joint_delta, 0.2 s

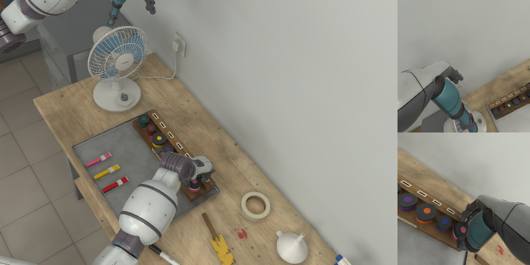R joints 57 37 -45 79 37 -65 30, 848 -290 86, 1 0 -100, 100 -1 1, 45, tips 21 23 153, 34 88 155, 9 89 154. L joints 91 15 -35 79 37 -110 32, 817 92 581, 0 0 -100, -100 0 0, 119, tips 21 14 152, 30 -130 154, 6 -130 154. Torso joints 562. Base. Camera 283 -814 1371, 44 43 -79, 79 -60 12

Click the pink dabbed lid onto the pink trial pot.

R496498500496496507500485t501506499i499495499m500499499 B500500500
